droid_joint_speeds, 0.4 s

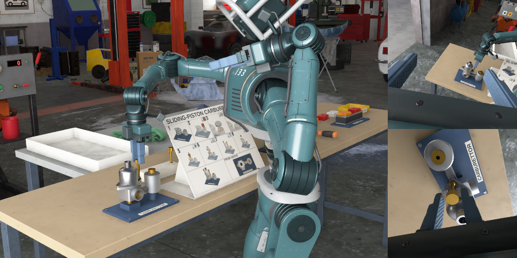R joints 96 28 -104 101 -87 77 -142, 441 -81 165, 0 1 -100, -56 83 0, 28. L joints 10 67 92 143 -50 100 28, 188 294 512, 84 -46 -29, -49 -87 -7, 110. Torso joints 486. Base. Camera 308 1535 659, -3 -97 -24, -100 4 -2

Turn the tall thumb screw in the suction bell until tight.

[-0.01, 0.00, 0.02, 0.00, -0.01, 0.01, -0.40, 0.74, 0.00, 0.00, 0.00, 0.00, 0.00, 0.00, 0.00, 0.00, 0.000, 0.000, 0.000, 0.000]
